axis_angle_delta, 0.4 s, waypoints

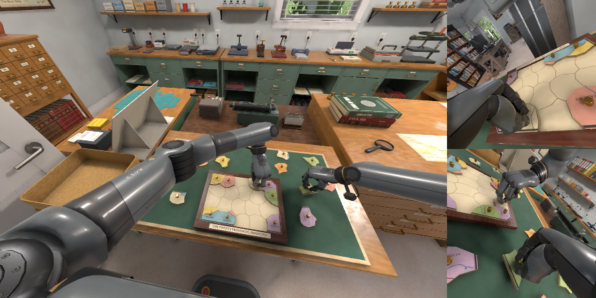R 525 -299 869, 1 0 -100, 64 77 0, 2, tips 17 37 123, 24 56 124, 6 54 124, -13 40 60. L 517 -71 867, -3 2 -100, 91 41 -2, 3, tips 17 -35 123, 24 -52 124, 6 -58 125, -14 -42 56. Base. Camera 130 12 1440, 70 11 -71, 15 -99 0

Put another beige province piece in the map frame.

right position: 0.0 0.5 2.9; rotation: 0.00 -0.02 1.00 3.0; gripper: 0.0; thumb: 0.1 0.9 -0.3; index: 0.0 -0.5 -0.2; middle: 0.0 -0.4 -0.2; ring: 0.0 0.1 -0.2
left position: 0.1 0.0 0.9; rotation: 0.35 0.68 0.64 0.1; gripper: 3.1; thumb: 0.0 1.5 0.0; index: 0.1 -1.6 -0.1; middle: 0.0 -1.2 -0.1; ring: 0.0 0.1 0.5
base: 0.0 0.0 0.0
